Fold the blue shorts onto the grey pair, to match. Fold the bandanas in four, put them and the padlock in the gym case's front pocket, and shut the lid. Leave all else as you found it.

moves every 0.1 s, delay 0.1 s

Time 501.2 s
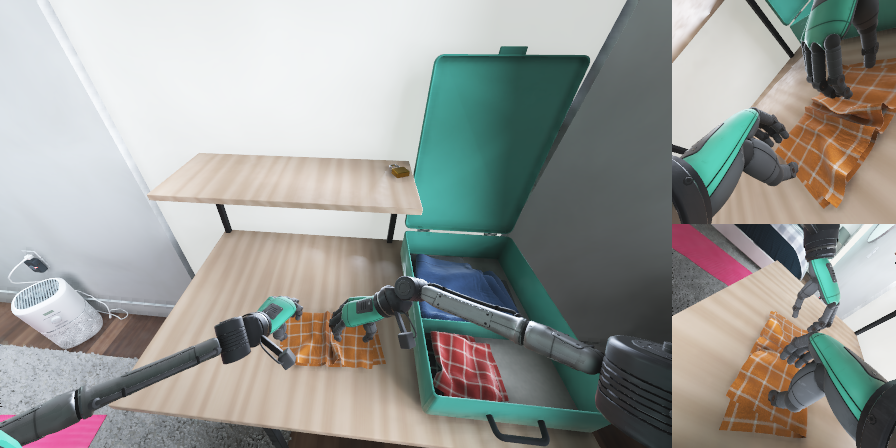C539 R509658332493600500401493509054t514513624i521581625m504582625r487582622l473584609e584578273 L465656339502598521455519413040t515481624i521426625m504425625r487426622l472423609e391584257 E506537

R499510500l500503500 L505513499
R500506500i500502500l500502500 L503508500
R500503500 L502505500
hold
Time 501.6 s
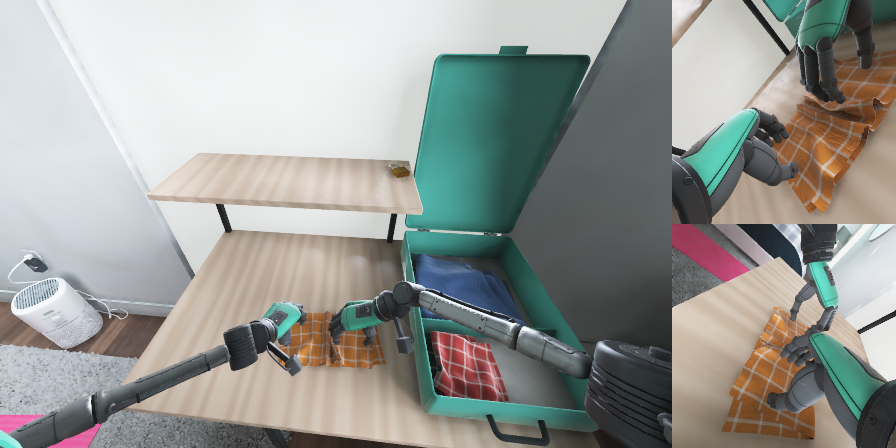C539 R509662331493600500401493509060t514510624i521584625m504584625r487584622l472587609e582580273 L467661339502598521455519413040t515481624i521426625m504425625r487426622l472423609e394587257 E506537

hold
R500500499
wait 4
L500502500
L500503500
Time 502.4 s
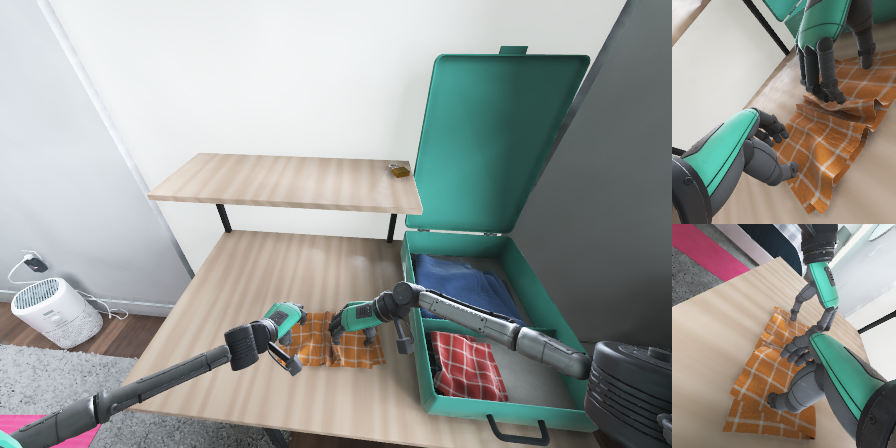C539 R509662331493600500401493509060t514509624i521584625m504584625r487584622l472587609e582580273 L467661339502598521455519413040t515481624i521426625m504425625r487426622l472423609e395587257 E506537

L500504500
L500504501
L500504501
hold
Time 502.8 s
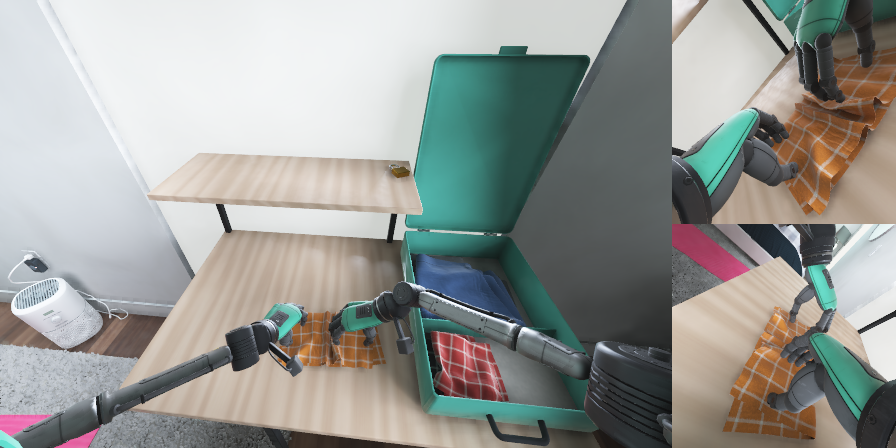C539 R509662332493600500401493509060t514509624i521584625m504584625r487584622l472587609e582580273 L468662340502598521455519413040t515481624i521426625m504425625r487426622l472423609e395588258 E506537

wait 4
Lt501500501
hold
hold
hold
R500501501
R500502501
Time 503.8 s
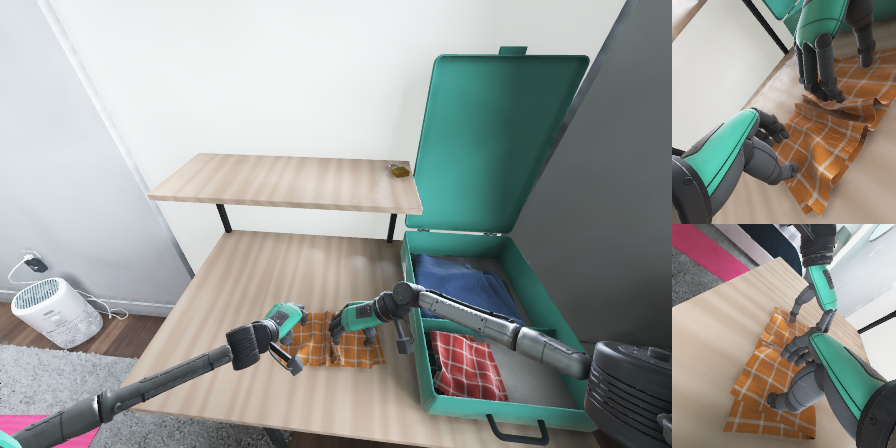C539 R509662332493600500401493509060t514509624i521584625m504584625r487584622l472587609e582580273 L468662340502598520455519413040t514481625i521426625m504425625r487426622l472423609e396588258 E506537

Lt502500500
R499502500
R499502500
R500502500 L499503500
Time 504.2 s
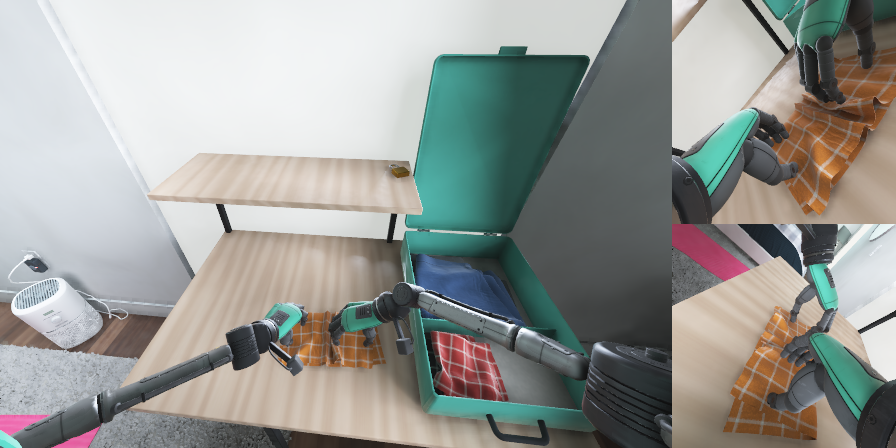C539 R509663332493600500401493509060t514509624i521584625m504584625r487584622l472587609e581580273 L468662340502598520455519413040t515481625i521426625m504425625r487426622l472423609e396588258 E506537

R500502501
R500502501
R500502501 L499504500
hold
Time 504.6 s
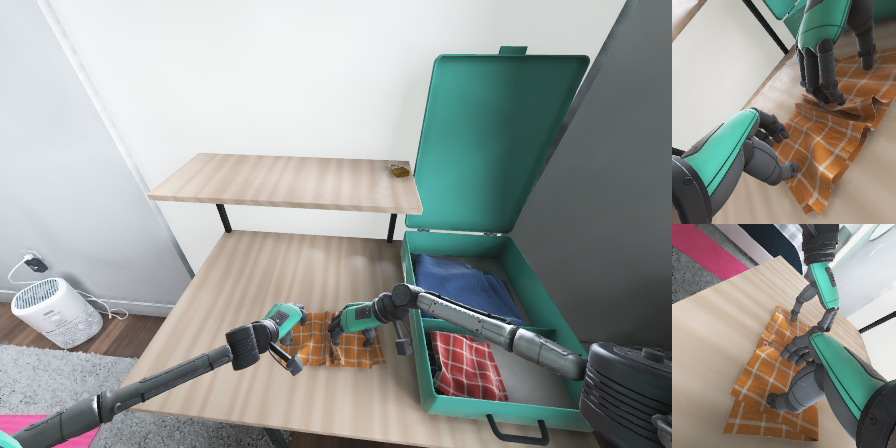C539 R509663332493600500401493509060t515509624i521584625m504584625r487584622l472587609e581581273 L468662340502598520455519413040t515481624i521426625m504425625r487426622l472423609e395588258 E506537

R500502500
Rt500501500 Lt501501500
hold
R502502500t501501500
R504502500
R506502500
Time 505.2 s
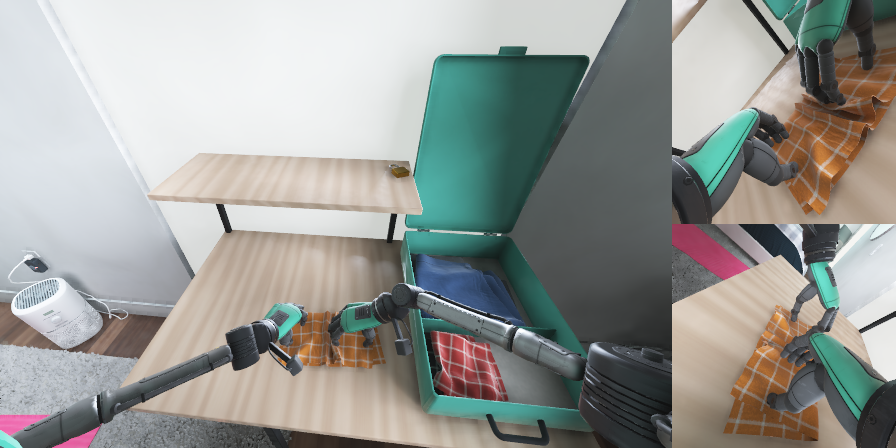C539 R509663332493600500401493509060t515509624i521584625m504584625r487584622l472587609e581581273 L467662340502598520455519413040t515480624i521426625m504425625r487426622l472423609e395588258 E506537

R507502500
R508502500
R507502500t500497500
R507502500
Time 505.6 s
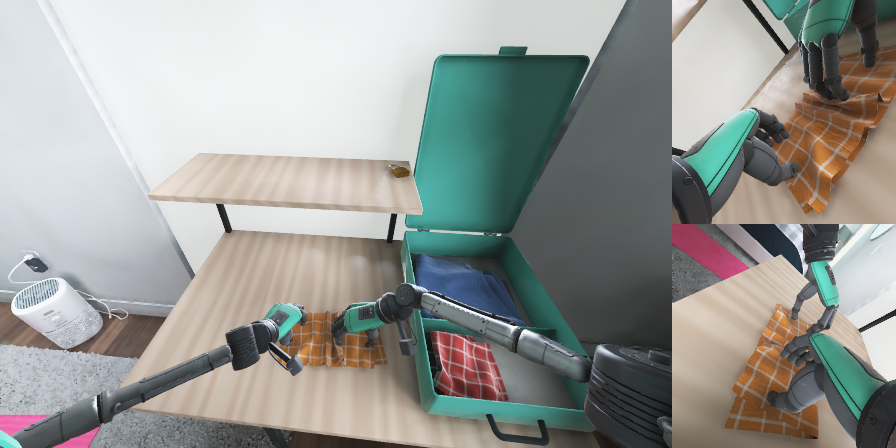C539 R511663332493600500401493509057t515512624i521584625m504584625r487584622l472587609e582581273 L467662340502598520455519413040t515480624i521426625m504425625r487426622l472423609e396588258 E506537

R507502500
R507502500t500496500
R507502499
R507502499t500496500
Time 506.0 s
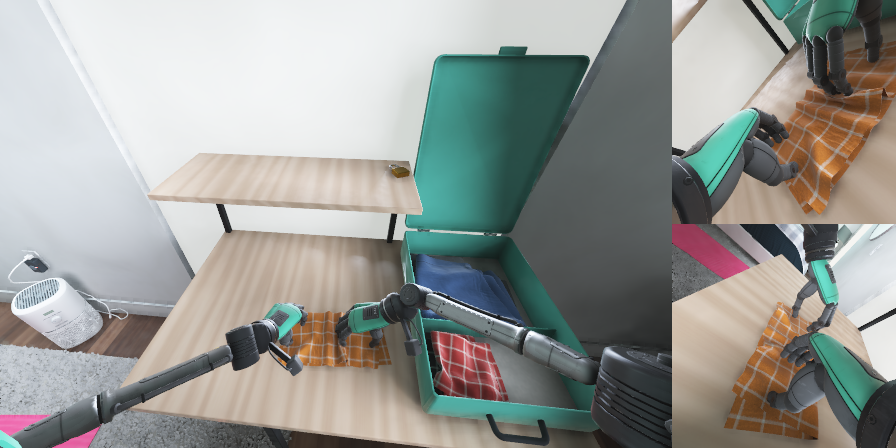C539 R514663332493600500401493509058t515511624i521584625m504584625r487584622l472587609e584581272 L467662340502598520455519413040t515480624i521426625m504425625r487426622l472423609e396588258 E506537

R507502500 Lt500501501
R507502500t500496500
R507502500 Lt500502501
R507502499
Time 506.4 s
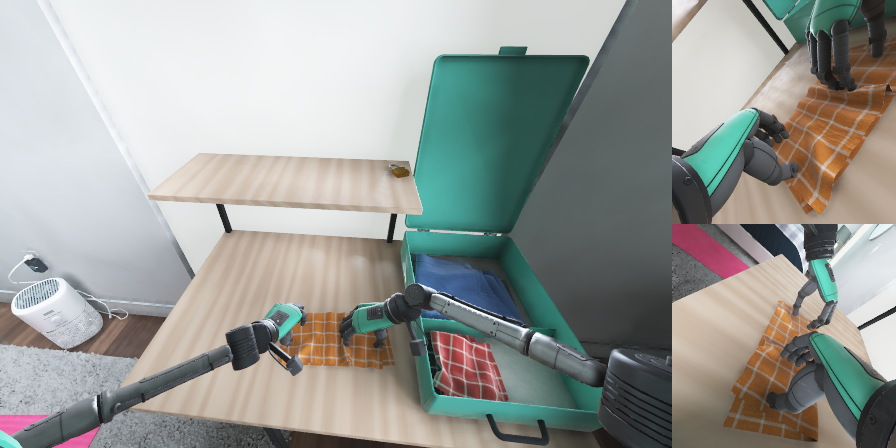C539 R516663331493600500401493509059t515510624i521584625m504584625r487584622l472587609e585580271 L468662340502598520455519413040t515480625i521426625m504425625r487426622l472423609e396588258 E506537

R508503499
R508503500t500497501
R507502500
R507502500 Lt501502500
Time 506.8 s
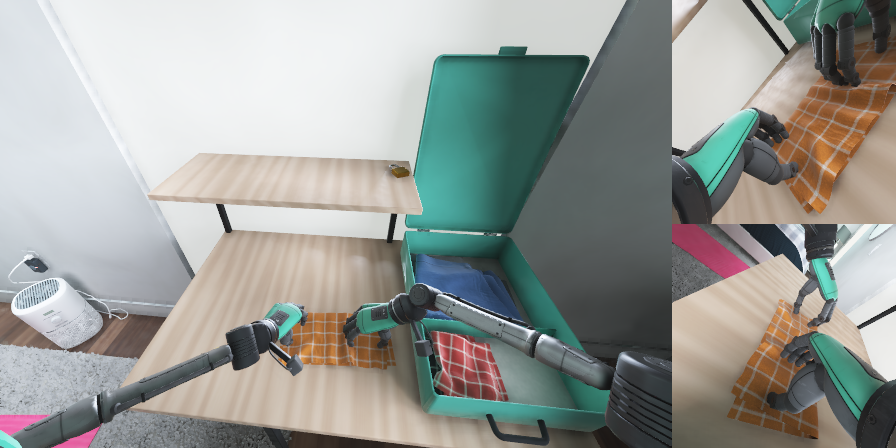C539 R518663331493600500401493509059t515510624i521584625m504584625r487584622l472587609e586580270 L468662340502598520455519413040t515480625i521426625m504425625r487426622l472423609e396588258 E506537

R508503499t499495500
R507503500
R505503500
Lt500502500
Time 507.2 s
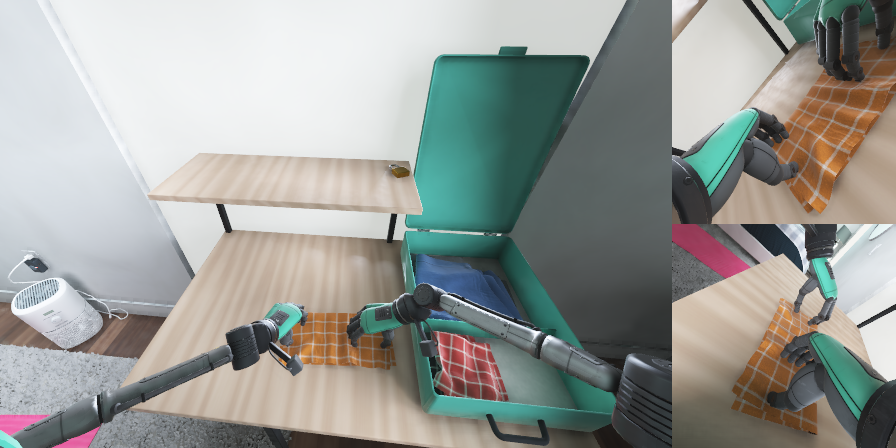C539 R521663331493600500401493509058t515511625i521584625m504584625r487584622l472587609e588580269 L468662340502598520455519413040t515480624i521426625m504425625r487426622l472423609e396588258 E506537

Rt500494499
hold
L500503500
hold
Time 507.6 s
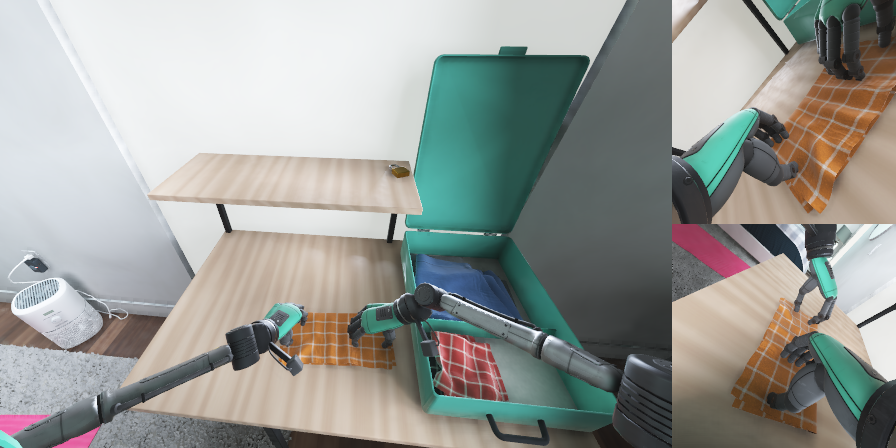C539 R521663331493600500401493509060t515509624i521584625m504584625r487584622l472587609e588580269 L468662340502598521455519413040t515481624i521426625m504425625r487426622l472423609e396588258 E506537

L500504500
L499504500
R502502500t500497500
R503502500
R504502500
R504502500
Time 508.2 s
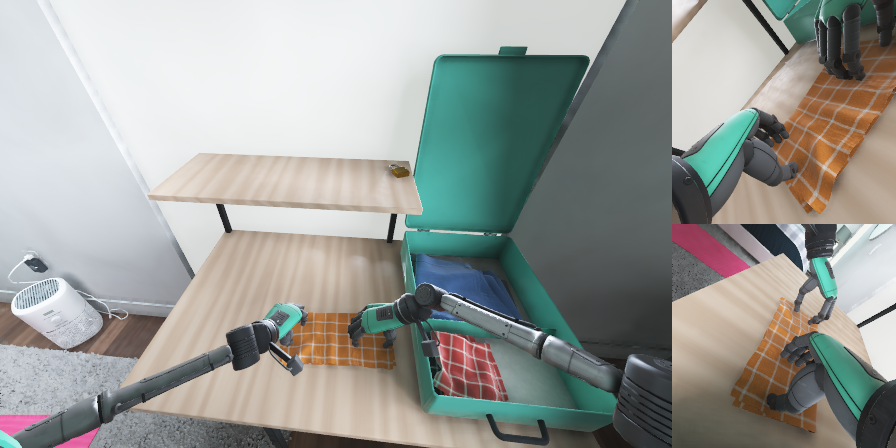C539 R521663331493600500401493509061t515508624i521584625m504584625r487584622l472587609e588580269 L468663340502598521455519413040t515481624i521426625m504425625r487426622l472423609e396588258 E506537

R504502500t500498501
hold
hold
R502503500
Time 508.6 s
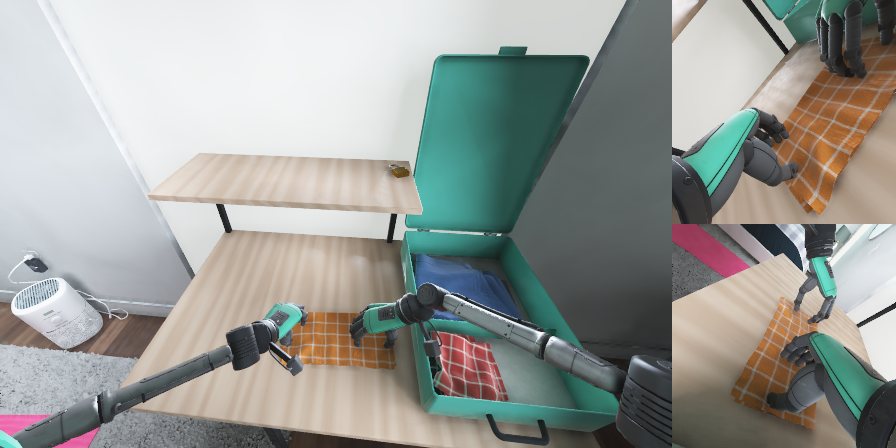C539 R522663331493600500401493509059t515510625i521584625m504584625r487584622l472587609e588580269 L468663340502598521455519413040t515481624i521426625m504425625r487426622l472423609e396588258 E506537

hold
Lt501502501
hold
R502501500 L499503500
R501499500t500496499 L499500500
R500495500 L498496500
R498489500 L497490500
R496484501t500501500 L494483500t499500500
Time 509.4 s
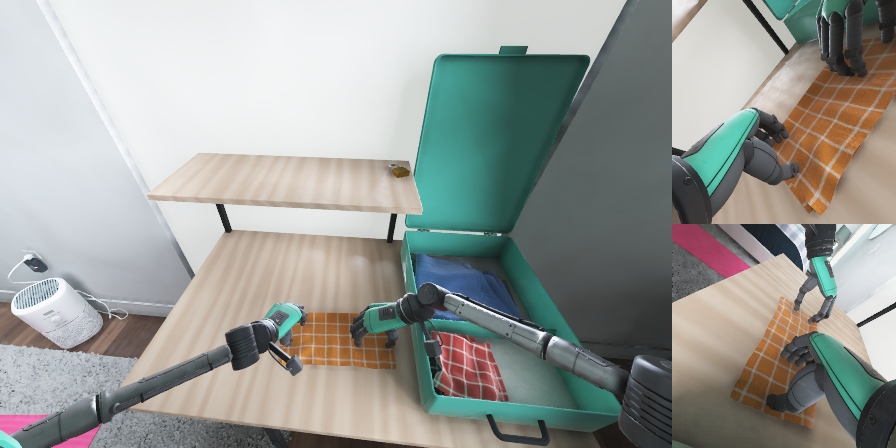C539 R522662331493600500401493509062t515507624i521584625m504584625r487584622l472587609e589580268 L467662340502598520455519413041t516482625i521426625m504425625r487426622l472423609e395588257 E506537

R495484501501500500500t500503500 L492480500501499499500t499499499
R493488501 L488481501502499499500
R491492502 L484483501502499499500
R488496503500499500500 L481484501503499499500
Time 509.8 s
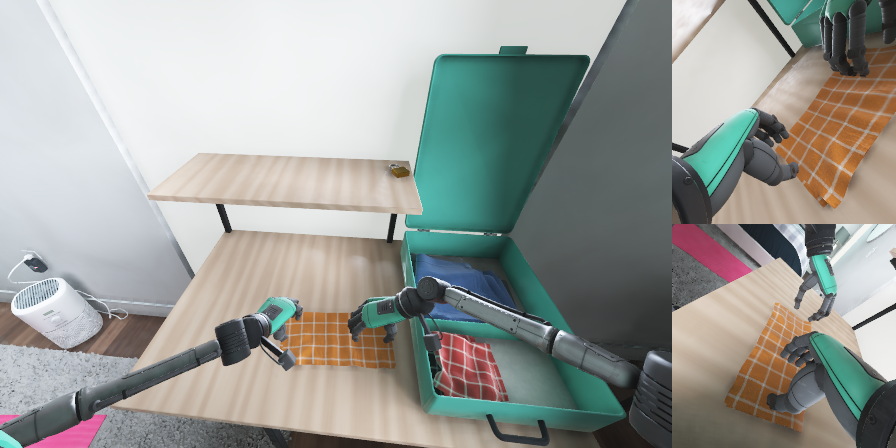C539 R521656331493600501401493509061t515509624i521584625m504584625r487584622l472587609e591578269 L464655340503598522456521412040t515481624i521426625m504425625r487426622l472423609e391584257 E506537

R487499503 L479485501503498499500
R487501503500499499500 L478486501503498499500
R488502503500499499500 L477487501503498499500
R487502503500499499500 L477487501503499499500
